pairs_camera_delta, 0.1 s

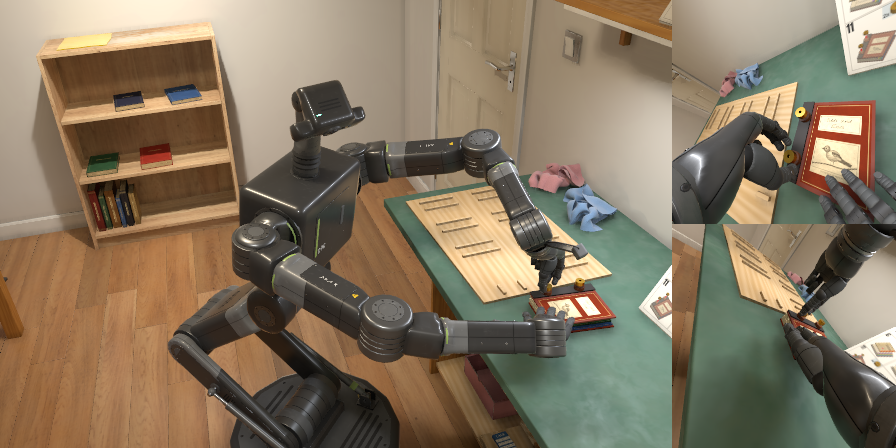R 446 279 1354, 15 72 68, 37 -68 64, 30, tips 55 104 74, 27 144 97, 4 153 102, -18 145 97, -40 123 85. L 497 139 1450, 5 86 52, -65 42 -64, 28, tips 15 -25 124, 24 -68 126, 6 -68 125, -10 -40 66, -21 -39 59. Base. Camera 955, -6 -86 -51

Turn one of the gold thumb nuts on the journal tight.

R: position x=-2 y=+11 z=+4 rotation rx=-2.9 ry=-1.0 rz=+1.7 grip=-15 thumb thumb_x=+1 thumb_y=+0 thumb_z=+0 index index_x=+0 index_y=+0 index_z=+0 middle middle_x=+0 middle_y=-22 middle_z=+18 ring ring_x=+0 ring_y=+0 ring_z=+0 little little_x=+0 little_y=+0 little_z=+0 | L: position x=+0 y=+2 z=+0 grip=-6 thumb thumb_x=+0 thumb_y=-5 thumb_z=+0 index index_x=+0 index_y=+5 index_z=-1 middle middle_x=+0 middle_y=+4 middle_z=+0 ring ring_x=+0 ring_y=+0 ring_z=+0 little little_x=+0 little_y=+0 little_z=+0
